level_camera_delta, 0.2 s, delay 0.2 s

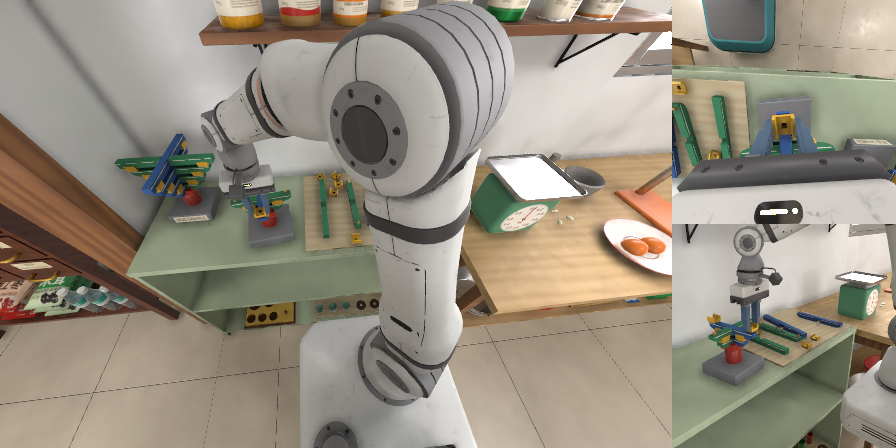R -201 436 395, -1 100 1, -97 -1 -24, 29. Base. Camera 610, 0 78 62, 100 0 0

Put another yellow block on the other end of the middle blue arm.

R500506501500500500510
